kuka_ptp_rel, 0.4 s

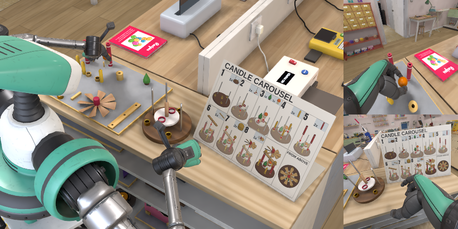R joints 17 65 -34 139 -153 52 -83, 423 -106 124, 18 65 -74, 97 -26 1, 51, tips 15 1 124, 15 92 126, 6 44 74, -10 40 66, -21 39 60. L joints 85 74 -98 100 35 -76 146, 541 485 98, 54 3 -84, 6 -100 1, 14, tips 15 -26 124, 15 -66 125, 7 -44 67, -10 -40 59, -21 -41 53. Torso joints 304. Base. Camera -289 -935 1277, 47 57 -68, 77 -64 -1

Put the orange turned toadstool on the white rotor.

R: PTP_REL {A1 -0.05, A2 0.03, A3 0.02, A4 0.13, A5 -0.09, A6 0.06, A7 0.08}
R: GRIP(51.1)
L: PTP_REL {A1 0.63, A2 0.14, A3 1.69, A4 1.68, A5 0.84, A6 9.06, A7 -11.51}
L: GRIP(0.1)
L: SET_middle({middle_x 0.1, middle_y 0.0, middle_z -3.2})
L: SET_ring({ring_x 0.1, ring_y -1.0, ring_z -1.5})
L: SET_little({little_x -1.1, little_y -0.7, little_z -3.1})
